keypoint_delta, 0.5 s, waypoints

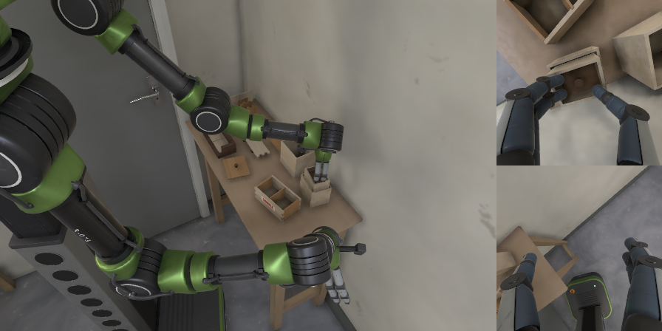R 193 772 377, 42 91 4, -13 11 -99, 126, tips 0 -75 146, 12 74 147, -12 74 147. L 213 874 783, -2 100 0, 13 1 99, 39, tips 0 28 145, 12 -31 147, -12 -26 146. Base. Camera 1005, -3 73 69, 100 4 0

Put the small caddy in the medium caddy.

R500500500500500500500500500 L500545500509501569491500431t500537499i500483501m500451496 B500500500
